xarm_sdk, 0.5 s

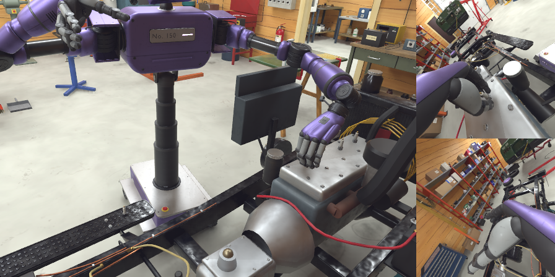R 623 -460 1492, 85 45 -27, 43 -89 -14, 168, tips 26 -19 216, 37 182 218, 7 183 219, -22 184 213, -49 181 180. L 911 363 906, 2 -1 -100, -8 100 -2, 26, tips 26 -56 218, 37 -108 219, 7 -108 220, -22 -109 213, -48 -112 191. Camera 1799 -674 1677, -77 43 -47, 46 88 5
right.set_servo_cartesian([623.0, -459.8, 1491.9, -152.3, -72.2, -1.0])
right.set_gripper_position(850)
right.move_thumb(26.3, -18.6, 216.2)
right.move_index(36.8, 182.4, 218.3)
right.move_middle(7.0, 183.1, 219.3)
right.move_ring(-21.9, 183.8, 212.8)
right.move_little(-49.1, 180.7, 180.0)
left.set_servo_cartesian([911.3, 363.4, 905.6, -179.1, 1.3, -175.2])
left.set_gripper_position(132)
left.move_thumb(26.2, -55.9, 217.6)
left.move_index(36.5, -108.1, 219.4)
left.move_middle(7.1, -108.2, 219.6)
left.move_ring(-22.1, -108.5, 212.8)
left.move_little(-47.9, -112.1, 191.3)

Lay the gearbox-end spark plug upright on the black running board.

right.set_servo_cartesian([623.3, -459.8, 1492.1, -152.1, -72.3, -1.0])
right.move_thumb(26.1, -18.5, 216.2)
right.move_index(36.9, 182.3, 218.3)
right.move_middle(6.9, 183.1, 219.3)
right.move_ring(-22.0, 183.8, 212.8)
left.set_servo_cartesian([909.8, 362.5, 903.6, -179.9, 0.2, -184.8])
left.set_gripper_position(131)
left.move_thumb(26.5, -55.5, 217.2)
left.move_middle(7.1, -108.1, 219.5)
